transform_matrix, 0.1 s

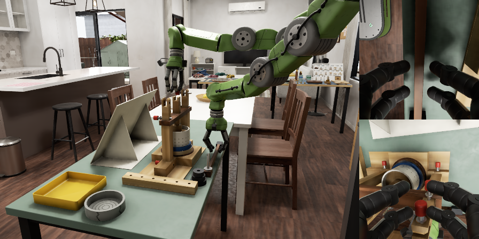R 666 -192 289, 0 26 -97, -3 -97 -26, 19, tips 18 -18 145, 18 17 144, -18 16 144, -18 -16 144. L 461 -170 32, -1 1 -100, 100 3 -1, 23, tips 19 20 146, 18 -19 146, -18 -19 146, -18 19 146. Base. Camera 259 948 479, 31 -91 -26, -95 -31 -2
right matrix: 1.000 -0.029 0.005 0.666 -0.029 -0.966 0.258 -0.192 -0.003 -0.258 -0.966 0.289; gripper: 0.019; thumb: 0.018 -0.018 0.145; index: 0.018 0.017 0.144; middle: -0.018 0.016 0.144; ring: -0.018 -0.016 0.144
left matrix: -0.032 0.999 -0.008 0.461 0.999 0.032 0.006 -0.170 0.007 -0.007 -1.000 0.032; gripper: 0.023; thumb: 0.019 0.020 0.146; index: 0.018 -0.019 0.146; middle: -0.018 -0.019 0.146; ring: -0.018 0.019 0.146
base: 0.000 0.000 0.000

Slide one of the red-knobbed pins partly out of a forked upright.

right matrix: 1.000 -0.029 0.007 0.666 -0.030 -0.966 0.258 -0.192 -0.001 -0.259 -0.966 0.279; gripper: 0.031; thumb: 0.018 -0.023 0.146; index: 0.018 0.023 0.147; middle: -0.018 0.023 0.147; ring: -0.018 -0.023 0.146
left matrix: -0.032 0.999 -0.004 0.462 0.999 0.032 0.003 -0.171 0.003 -0.004 -1.000 0.019; gripper: 0.026; thumb: 0.019 0.021 0.147; index: 0.018 -0.021 0.147; middle: -0.018 -0.021 0.147; ring: -0.018 0.021 0.147
